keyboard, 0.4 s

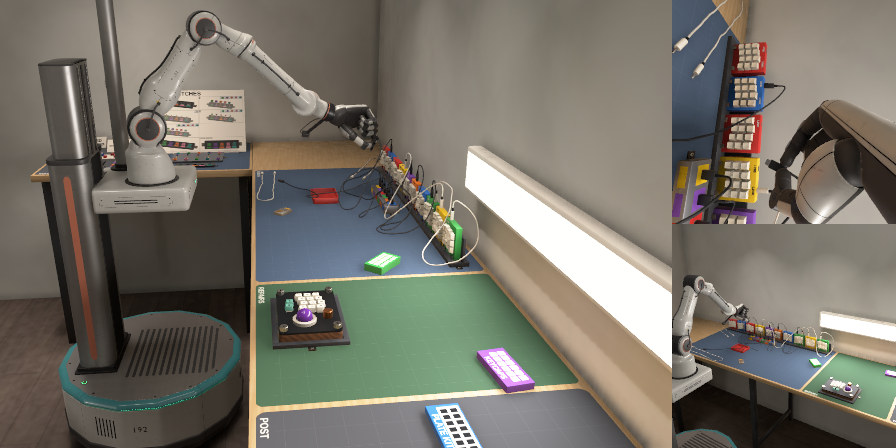R 141 484 2107, 71 63 -32, 53 -16 83, 0, tips 25 53 154, 26 79 156, 9 64 89, -14 61 79, -32 60 71. Base. Camera 659, 0 35 94, 100 -1 0

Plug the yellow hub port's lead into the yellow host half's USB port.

> d22 f5 s5 k13 q3 l10 thumb 0 4 -1 index 1 -3 -1 little 1 -1 1
